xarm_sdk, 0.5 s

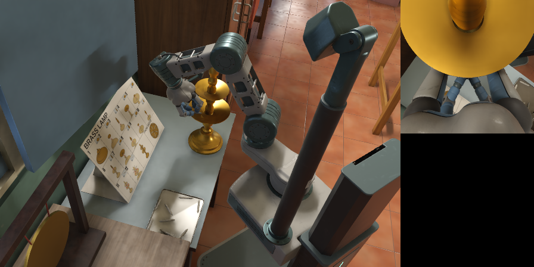R 517 97 215, -10 -46 -88, -55 77 -33, 14, tips 0 -17 158, 17 0 157, 0 16 156, -16 0 156. Base. Camera -376 748 1217, 55 -43 -72, -56 -83 7
arm.set_servo_cartesian([517.1, 96.7, 215.0, -159.5, -19.2, -151.3])
arm.set_gripper_position(76)
arm.move_thumb(0.0, -17.0, 157.9)
arm.move_index(17.2, 0.0, 157.2)
arm.move_middle(0.0, 16.4, 155.9)
arm.move_ring(-15.7, 0.0, 156.2)
base.move(0.0, 0.0, 0.0)

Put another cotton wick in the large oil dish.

arm.set_servo_cartesian([500.9, 129.3, 220.7, -161.2, -18.5, -158.3])
arm.set_gripper_position(75)
arm.move_thumb(0.0, -18.0, 157.9)
arm.move_index(16.2, 0.0, 157.2)
arm.move_middle(0.0, 15.7, 156.9)
arm.move_ring(-15.8, 0.0, 157.5)
